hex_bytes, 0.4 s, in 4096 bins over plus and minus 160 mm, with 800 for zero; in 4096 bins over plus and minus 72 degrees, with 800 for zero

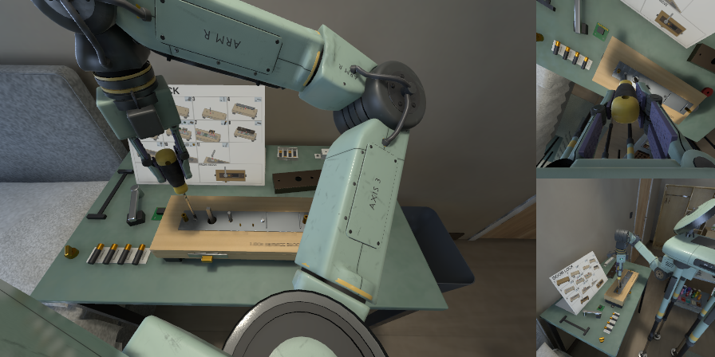R -174 272 269, 0 100 0, 88 0 48, 31. Base. Head 22 48. Camera 536, 0 74 67, 100 0 0

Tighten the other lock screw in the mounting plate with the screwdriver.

7FF7FF8087FB801295FDE800800800800800
